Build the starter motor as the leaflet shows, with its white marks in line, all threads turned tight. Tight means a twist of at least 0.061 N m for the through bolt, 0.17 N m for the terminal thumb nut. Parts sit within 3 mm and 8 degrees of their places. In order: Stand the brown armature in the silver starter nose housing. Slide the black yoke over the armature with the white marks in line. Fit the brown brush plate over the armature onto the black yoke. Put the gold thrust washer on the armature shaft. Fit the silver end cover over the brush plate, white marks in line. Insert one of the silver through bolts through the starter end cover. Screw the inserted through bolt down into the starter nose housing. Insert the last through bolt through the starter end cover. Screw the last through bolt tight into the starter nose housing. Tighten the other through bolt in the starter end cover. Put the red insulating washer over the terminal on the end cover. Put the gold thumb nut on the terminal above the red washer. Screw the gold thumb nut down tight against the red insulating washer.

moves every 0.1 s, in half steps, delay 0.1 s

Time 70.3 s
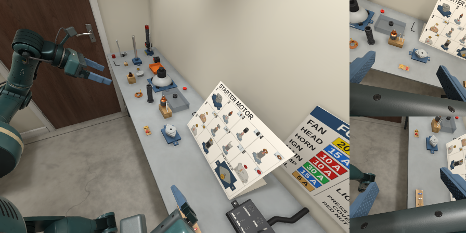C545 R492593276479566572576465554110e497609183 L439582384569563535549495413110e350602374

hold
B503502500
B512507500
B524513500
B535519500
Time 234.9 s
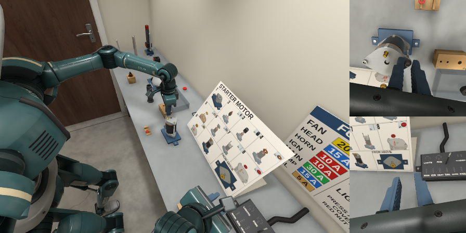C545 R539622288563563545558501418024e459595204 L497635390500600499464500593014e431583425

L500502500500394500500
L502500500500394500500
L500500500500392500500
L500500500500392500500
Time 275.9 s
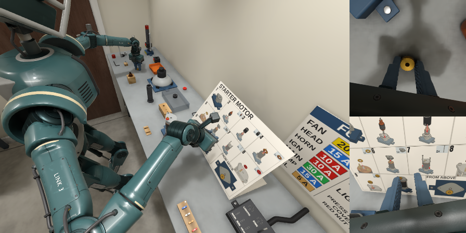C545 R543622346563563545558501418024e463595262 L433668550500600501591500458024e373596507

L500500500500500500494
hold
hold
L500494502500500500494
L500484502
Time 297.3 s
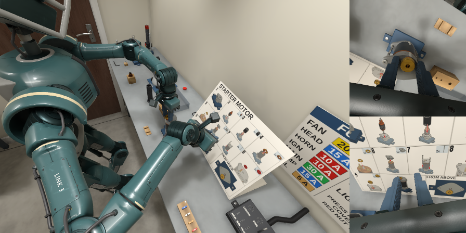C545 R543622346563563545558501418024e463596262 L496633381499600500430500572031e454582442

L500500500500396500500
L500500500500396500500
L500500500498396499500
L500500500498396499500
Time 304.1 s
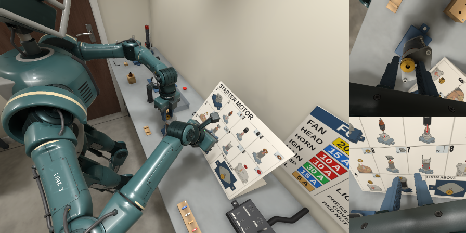C545 R543622346563563545558501418024e463595262 L496634381499600499571501571031e454582443

L500500500500444500500
L500500500500410500500
L500500500500398500500
L500500500500396500500
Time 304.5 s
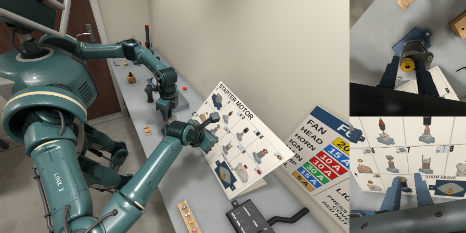C545 R543622346563563545558501418024e463595262 L496634381499600500539501592031e454582443

L500500500500396500500
L500500500500396500500
L500500500498396500500
L500500500498396500500
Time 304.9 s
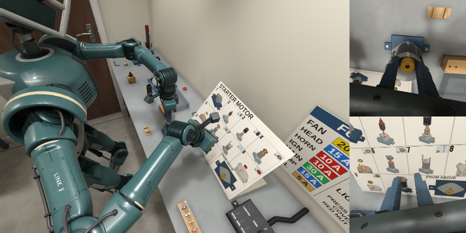C545 R543622346563563545558501418024e463595262 L496634381500600500463500593031e454582442

L500500500500396500500e500508500
L500500500500396500500
L500500500500396500500
L500500500500396500500
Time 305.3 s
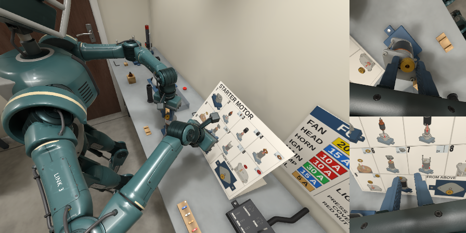C545 R543622346563563545557501418024e463595262 L496634381499600500408500540031e454583442

L500500500500396500500
L500500500500396500500
L500500500500396498500
L500500500500396498500
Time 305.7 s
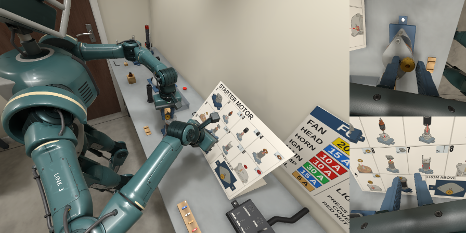C545 R543622346563563545558501418024e463595262 L496634381499600500407499463031e454583442

L500500500498396500500
L500500500498396500500
L500500500500396500500
L500500500500396500500
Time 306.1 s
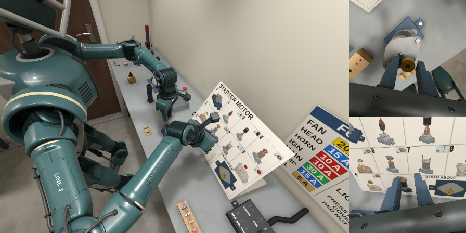C545 R543622346563563545558501418024e463595262 L496634381500600499461499408031e454583443

L500500500500396500500
L500500500498396500500
L500500500498396500500
L500500500500396500500
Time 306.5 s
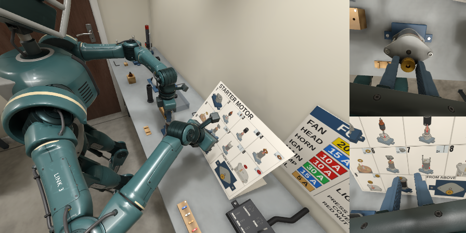C545 R543622346563563545558501418024e463595262 L496634381500600500537500407031e454583443

L500500500500396500500
L500500500500396500500
L500500500500396500500
L500500500500412500500
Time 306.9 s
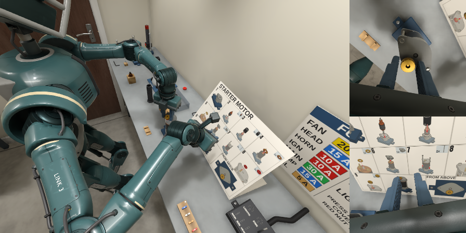C545 R543622346563563545558501418024e463595262 L496634381500600500592500460031e454583443

L500500500498452500500
hold
hold
hold
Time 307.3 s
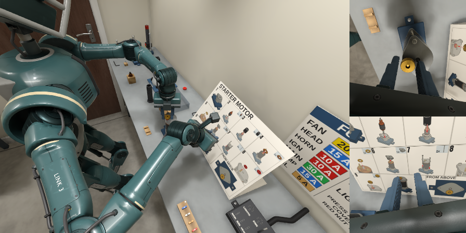C545 R543622346563563545558501418024e463595262 L496634381500600499600500500031e454583443

L500500500500500500494
hold
L500500500500500500494
hold
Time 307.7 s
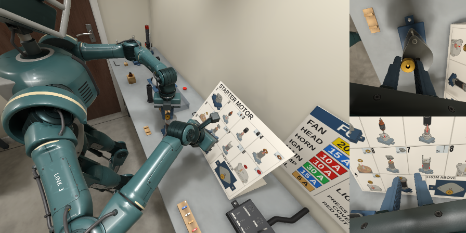C545 R543622346563563545558501418024e463595262 L496634381500600499600500500022e454583443

L500500500500500500494
hold
L500500500502518500500
L500500500502558500500
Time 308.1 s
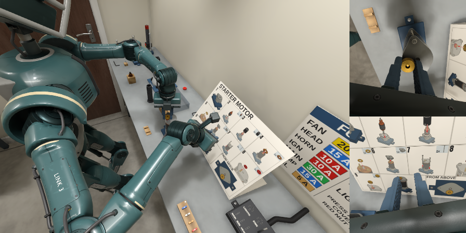C545 R543622346563563545558501418024e463595262 L496634381500600499600500499022e454583443

L500500500502590500500
L500500500500602500500
L500500500502604500500
L500500500502604500500
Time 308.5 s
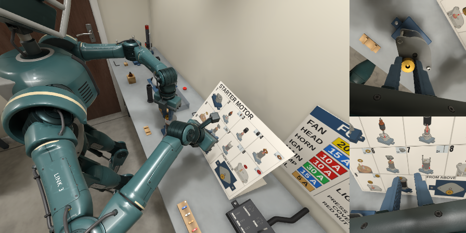C545 R543622346563563545558501418024e463595262 L496634381500600499578500438022e454583443

L500500500502604500500
L500500500500604500500
L500500500502604500500
L500500500502604500500
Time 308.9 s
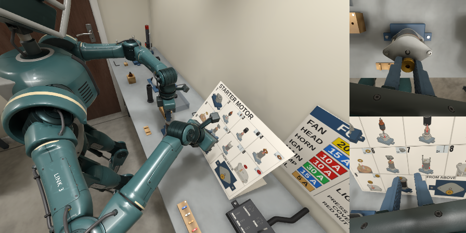C545 R543622346563563545557501418024e463595262 L496634380500600499511499401022e454582443

L500500500502604500500
L500500500502604500500
L500500500502604500500
L500500500502604500500
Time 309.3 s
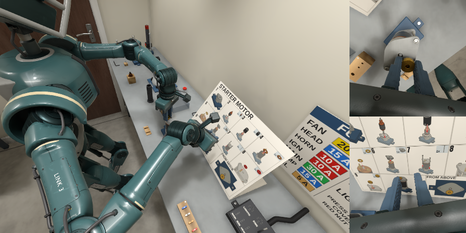C545 R543622346563563545558501418024e463595262 L496634380500600499438499422022e454582443

L500500500502604500500
L500500500502604500500
L500500500502604500500
L500500500500604500500e502510500
